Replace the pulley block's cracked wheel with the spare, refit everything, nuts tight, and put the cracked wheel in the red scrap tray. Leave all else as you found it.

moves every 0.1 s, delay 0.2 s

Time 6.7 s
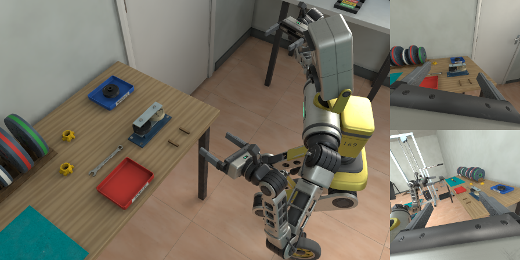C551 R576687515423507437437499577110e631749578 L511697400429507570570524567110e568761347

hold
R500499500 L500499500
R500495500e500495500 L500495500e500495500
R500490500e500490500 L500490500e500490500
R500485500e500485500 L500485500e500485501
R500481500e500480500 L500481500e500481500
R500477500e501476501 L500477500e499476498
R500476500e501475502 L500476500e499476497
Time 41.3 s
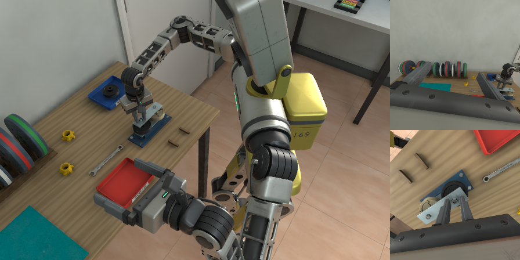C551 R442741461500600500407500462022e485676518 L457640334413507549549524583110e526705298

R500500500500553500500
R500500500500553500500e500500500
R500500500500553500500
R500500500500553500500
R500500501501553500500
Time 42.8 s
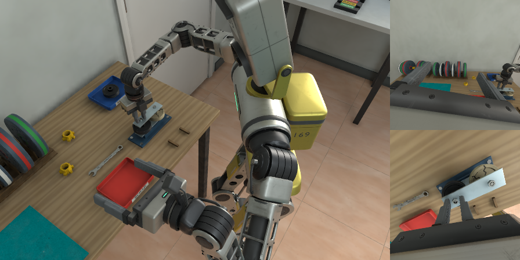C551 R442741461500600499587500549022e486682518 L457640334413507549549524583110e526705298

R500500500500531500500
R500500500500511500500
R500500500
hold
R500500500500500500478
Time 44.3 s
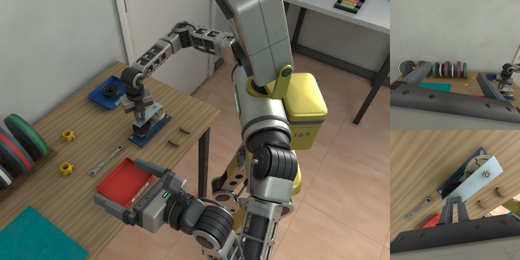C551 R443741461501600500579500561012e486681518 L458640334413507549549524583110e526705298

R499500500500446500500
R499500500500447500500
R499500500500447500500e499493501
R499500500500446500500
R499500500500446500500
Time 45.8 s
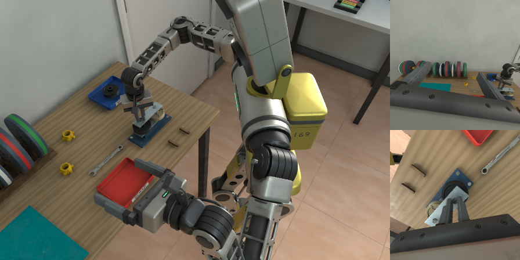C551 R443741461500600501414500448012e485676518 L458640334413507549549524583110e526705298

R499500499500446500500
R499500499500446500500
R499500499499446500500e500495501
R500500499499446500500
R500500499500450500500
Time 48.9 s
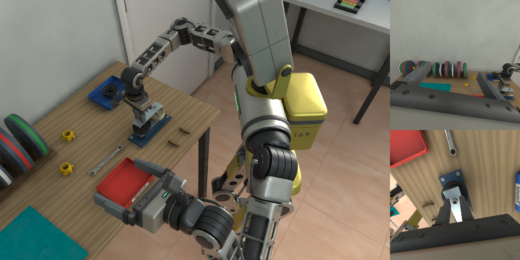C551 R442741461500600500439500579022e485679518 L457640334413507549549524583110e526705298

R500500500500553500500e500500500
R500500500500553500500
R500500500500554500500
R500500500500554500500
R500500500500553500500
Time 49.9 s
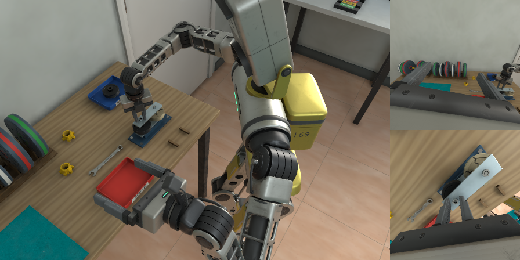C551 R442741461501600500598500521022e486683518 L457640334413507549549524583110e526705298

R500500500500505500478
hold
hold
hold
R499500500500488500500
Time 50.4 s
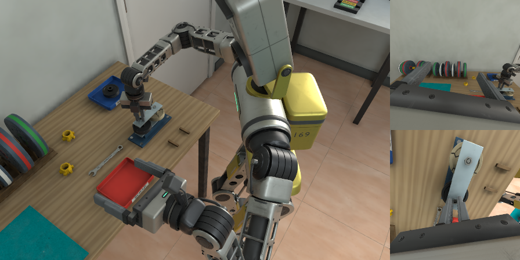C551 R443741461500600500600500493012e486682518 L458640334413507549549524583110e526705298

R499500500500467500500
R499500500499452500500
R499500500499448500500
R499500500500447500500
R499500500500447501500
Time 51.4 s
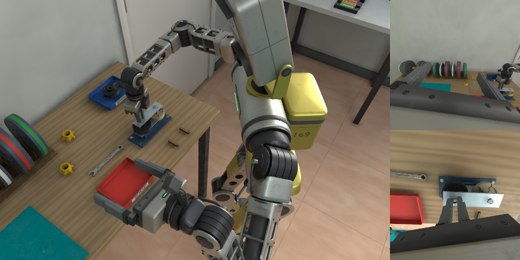C551 R443740461501600501512499599012e485679518 L458640334413507549549524583110e526705298

R499500500500447500500
R499500499500447501500
R499500499499448500500
R499500499499448500500e499495500
R499500499500447500500
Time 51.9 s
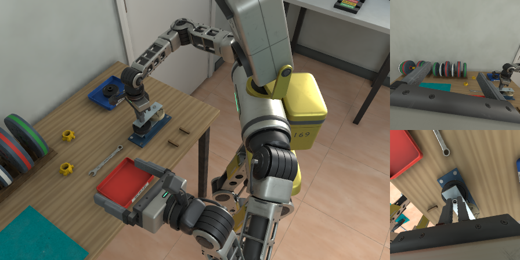C551 R443740461500600501423500564012e485678518 L458640334413507549549524583110e526705298

R499500499500447500500
R499500499499447500500
R499500499499447500500
R499500499499447500500
R499500499499448500500e499494500
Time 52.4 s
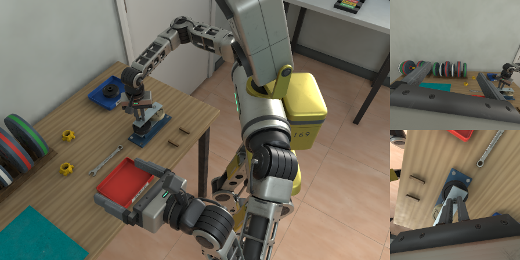C551 R443740461500600501405500470012e485676518 L458640334413507549549524583110e526705298

R499499499499448500500
R499498499500447500500
R500497499500447500500
R500498499500459500500
R500500500500481500500
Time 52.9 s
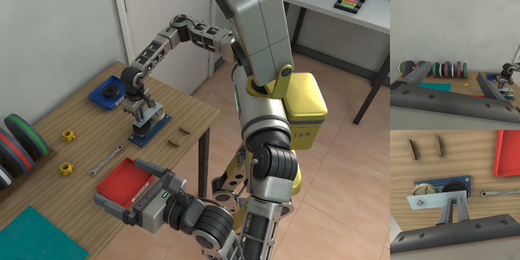C551 R442740461500600500473500404012e485674518 L457640334413507549549524583110e526705298

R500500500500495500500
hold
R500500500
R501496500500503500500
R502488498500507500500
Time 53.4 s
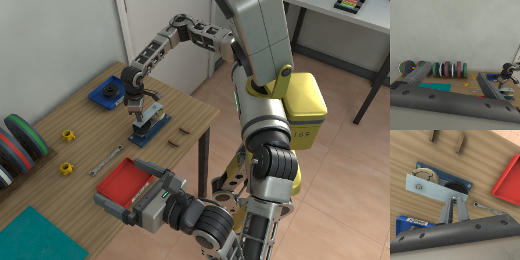C551 R442740461500600500500500400012e485674518 L457641334413507549549524583110e526705298

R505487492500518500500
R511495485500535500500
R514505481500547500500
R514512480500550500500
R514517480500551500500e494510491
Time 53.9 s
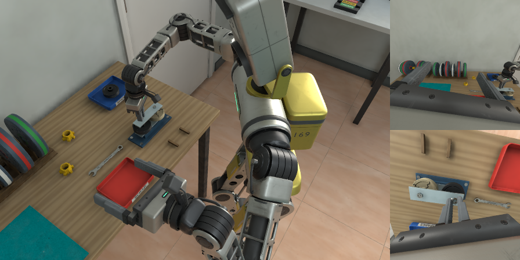C551 R446736456500600500462500407013e483674517 L457641334413507549549524583110e526705298

R515521480499551500500e494511489
R515525479500551500500
R515530479500552500500
R513533482500546501500
R510533486500536501500
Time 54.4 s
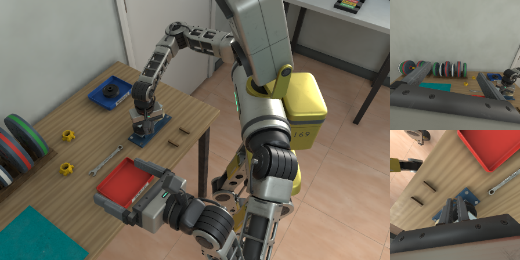C551 R454747445500600501402500478012e480682510 L457640334413507549549524583110e526705298

R507529491500524500500
R503522495500513500500
R501516498500506500500
R501511500
R500507500
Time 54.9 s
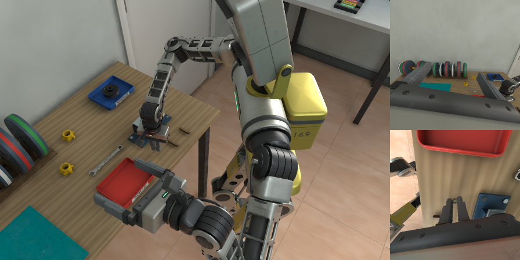C551 R458763439500600501404500527012e480691505 L457641334413507549549524583110e526705298

hold
hold
hold
R500500501499500500510
hold
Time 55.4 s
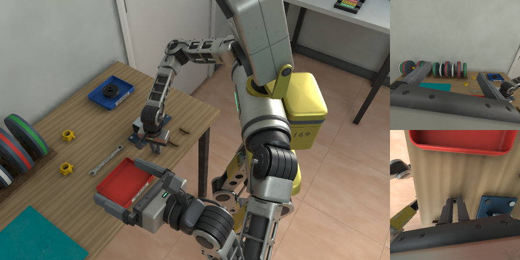C551 R458765439500600501404500528012e480692505 L457640334413507549549524583110e526705298

hold
hold
R500496500
R500487500501501500500
R499478503500508500500
R499471509500520500500
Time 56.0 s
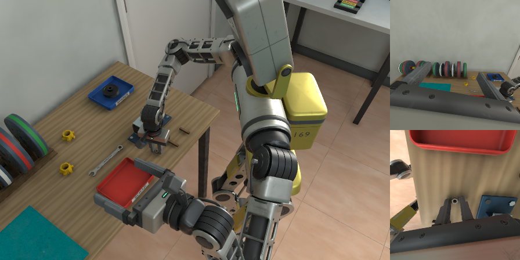C551 R458764440500600500404500528022e480691506 L457641334413507549549524583110e526705298

R499469515500532500500
R499472520500542500500
R498476523500548500500
R498479523500550500500
R498481523501550500503e511490517
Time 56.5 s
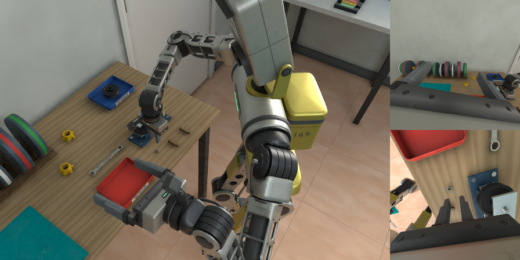C551 R457748447500600500433500574022e485686515 L457640334413507549549524583110e526705298

R498483523500550499500
R498485523500550500500
R498486523500550500500
R498487523500550500500
R498489523500550499500
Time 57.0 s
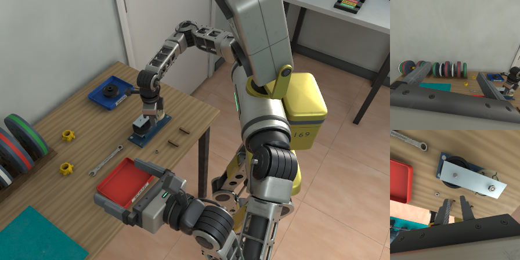C551 R456739460500600500522500598025e492682524 L457640334413507549549524583110e526705298

R498490523500549499500
R498491523501549500500
R498493522501548500503
R498495520500543500500e511494508
R498499516500534500500e509494507
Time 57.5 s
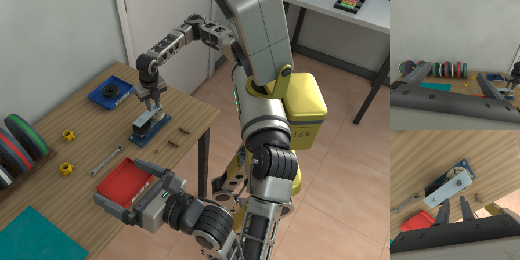C551 R455733472500600500592500540025e500680530 L457640334413507549549524583110e526705298

R499502510500523500500
R500503506500513500500
R500502502500505500500
R500501500500501500500
hold
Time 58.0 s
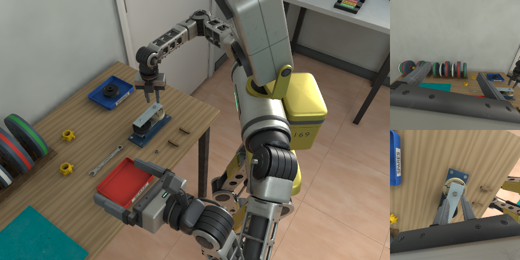C551 R455733479500600500600500493028e503678532 L457640334413507549549524583110e526705298

hold
hold
R500506500
R500513500
R500515500
R500514500
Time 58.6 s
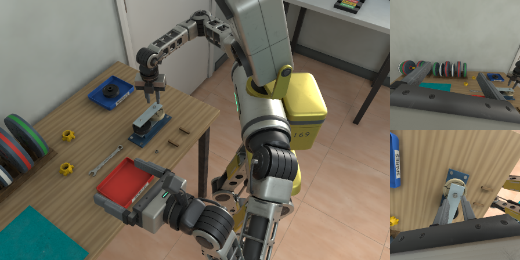C551 R455736479500600500600500493028e503679532 L457640334413507549549524583110e526705298

R500512500
R500510500
R500506500
hold
hold
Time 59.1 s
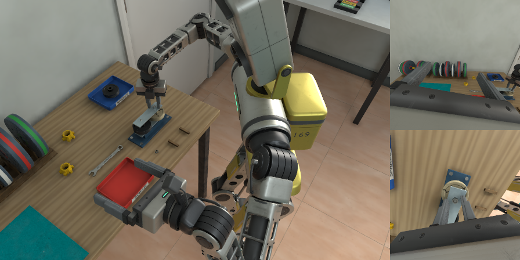C551 R455742479500600500600500493028e503681532 L457640334413507549549524583110e526705298

R500500500500500500472
hold
hold
hold
hold
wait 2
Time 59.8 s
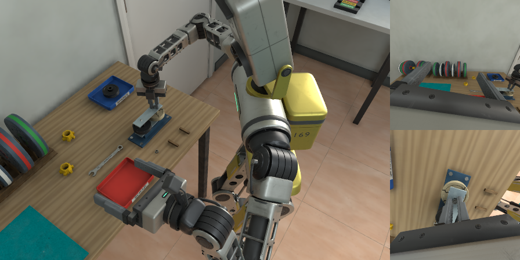C551 R455742479500600500600500493012e503681532 L457640334413507549549524583110e526705298

hold
R500499500500478500500
R500499500500456500500
R500499500500448500500
R499499500500448500500
R499499500500448500500e498495500
R499499500500448501500
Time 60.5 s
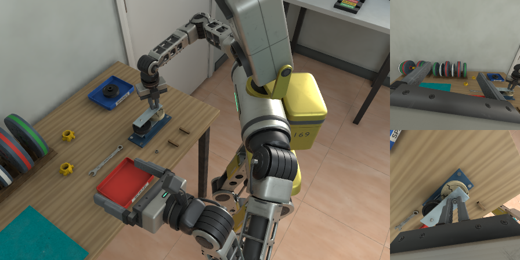C551 R455742479501600500579499561012e503681532 L457640334413507549549524583110e526705298

R499499500500448501500
R499499500500448500500
R499499500500448500500
R499499500499447500500
R499499500499447500500
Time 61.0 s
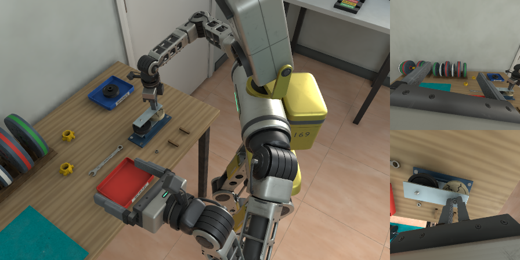C551 R455742479501600501493499600012e502679532 L458640334413507549549524583110e526705298

R499499499499448500500
R499499499499448501500e500495501
R499499499499448501500
R499499499500448500500
R499499499500447500500
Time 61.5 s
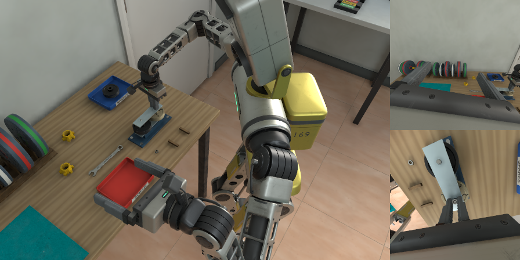C551 R455742479500600500413500549012e502678532 L457640334413507549549524583110e526705298

R499499499500447500500
R499499499499448500500
R499499499499448500500
R500499499500448500500e499496500
R500499499500448500500
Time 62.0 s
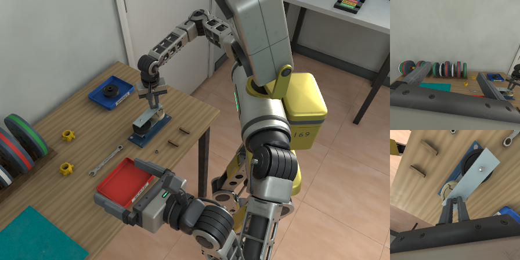C551 R455742479500600500411500454012e502677532 L457640334413507549549524583110e526705298

R500499499500447500500
R500499499500447500500
R500499499500448500500
R500499499500448500500
R500499499500451500500e499496500
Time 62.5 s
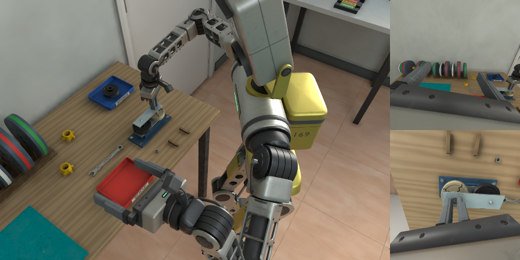C551 R455742479500600500490500401012e502676532 L457640334413507549549524583110e526705298

R500500499500469500500
hold
hold
hold
R500500500500500500510
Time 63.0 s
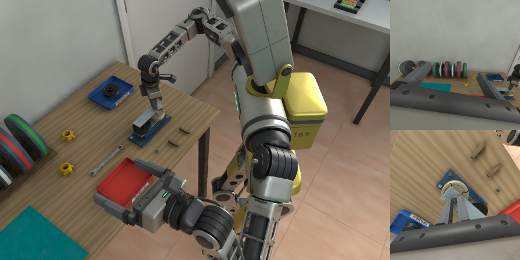C551 R455741479500600500536500407012e502675532 L457641334413507549549524583110e526705298

hold
hold
R500500500
R500500500500512500500
R500500500500534500500
R500500500500548500500
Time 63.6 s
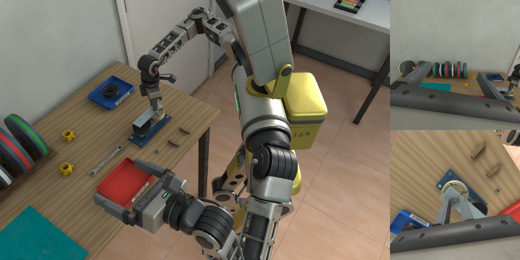C551 R454741479500600500534500406022e502675532 L457641334413507549549524583110e526705298

R500500500500552500500
R500500500500553500500
R500500500500554500500e499499500
R500500500499554500500
R500500500500553500500
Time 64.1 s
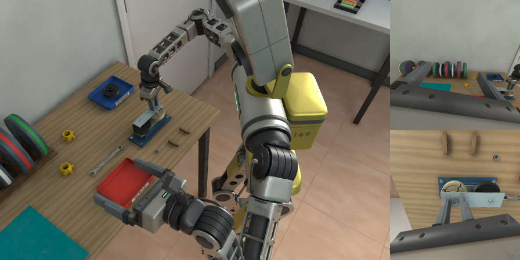C551 R454741479500600500447500415022e502676532 L457640334413507549549524583110e526705298

R501500501500553500500
R500500500500553500500
R500500500500553500500
R500500500500553500500
R500500500500553500500
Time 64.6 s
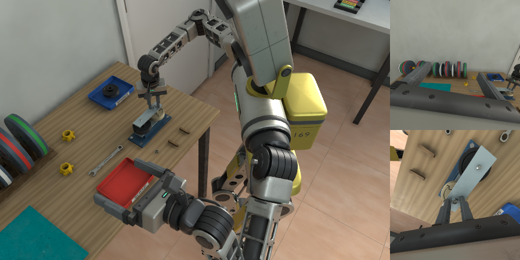C551 R454741479500600500400500500022e502678532 L457640334413507549549524583110e526705298

R500500500500553500500e500500500
R500500500500553500500
R500500500500553500500
R501500500500553500500
R500500500500553500500
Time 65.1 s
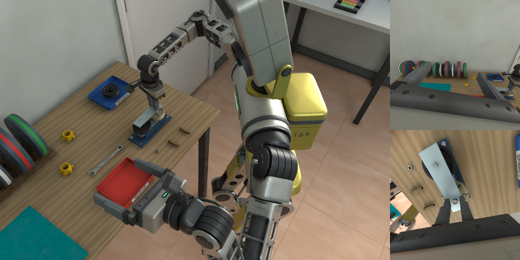C551 R455741479500600500446500584022e502679532 L457641334413507549549524583110e526705298

R500500500500554500500e500500500
R500500500500554500500
R500500500500553500500
R500500500500553500500
R500500500500553500500
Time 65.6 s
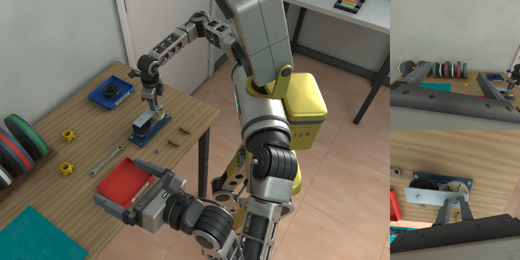C551 R455741479500600500543500590022e503680532 L457641334413507549549524583110e526705298

R500500500500553500500
R500500500500553499500e499500499
R500500500500553499500
R500500500500541500500
R500500500500520500500
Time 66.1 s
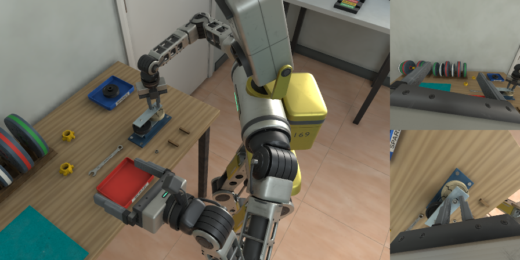C551 R455741479500600499599500512022e503680532 L457640334413507549549524583110e526705298

hold
hold
R500500500500500500478
hold
hold
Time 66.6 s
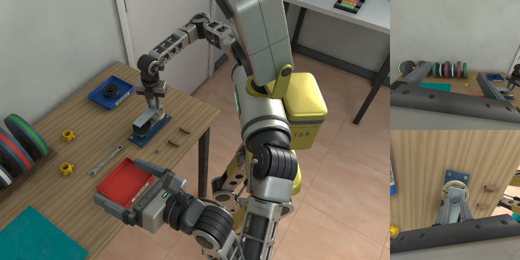C551 R455741479500600499599500484022e503681532 L457641334413507549549524583110e526705298

hold
R500500500500496500500
R500500500500477500500
R500500500500457500500
R500500500500449500500
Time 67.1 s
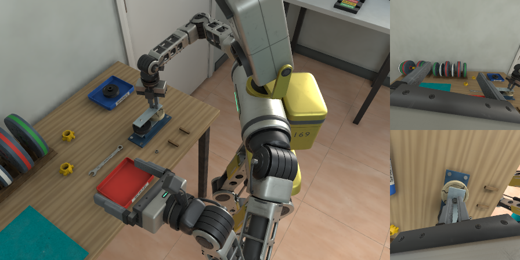C551 R455741479500600499600500491012e503681532 L457640334413507549549524583110e526705298

R499500500500447501500
R499500500500447501500
R499500500500447500500e498496500
R499500500500447500500
R499500500500447501500
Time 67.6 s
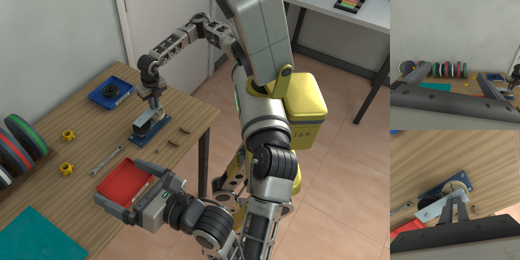C551 R455741479501600500564500577012e503680532 L458640334413507549549524583110e526705298

R499500500500447501500
R499500500500447500500
R499500500500447500500
R499500499499447500500e499496500
R499500499499446500500
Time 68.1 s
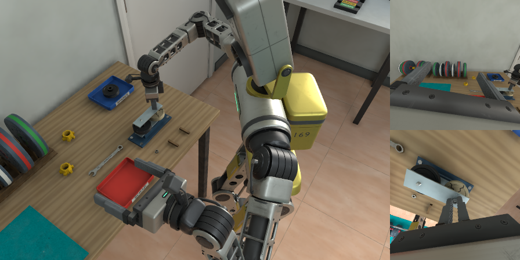C551 R455741479500600501469499595012e502679532 L458640334413507549549524583110e526705298

R499500499499446500500
R499500499499447500500
R499500499499447500500
R499500499499447500500
R499500499499447500500e500496501
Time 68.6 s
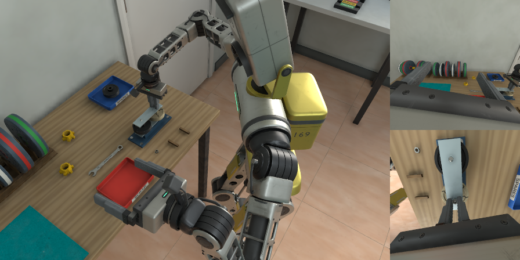C551 R455741479500600501403500525012e502678532 L458640334413507549549524583110e526705298

R499500499500447500500
R500500499500447500500
R500500499499446500500
R500500499499446500500
R500500499500447500500
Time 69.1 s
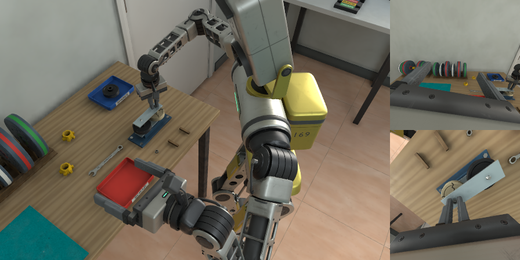C551 R455741479500600501427500431012e502676532 L457641334413507549549524583110e526705298

R500500499500447500500e498494500
R500500499500447500500
R500500499500450500500
R500500499500469500500
R500500500500489500500
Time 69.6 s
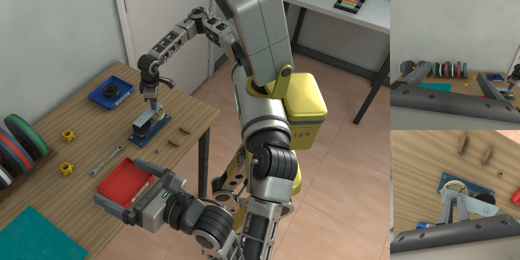C551 R455741479500600500519500402012e502675532 L457640334413507549549524583110e526705298

hold
hold
R500500500500501500510
hold
hold
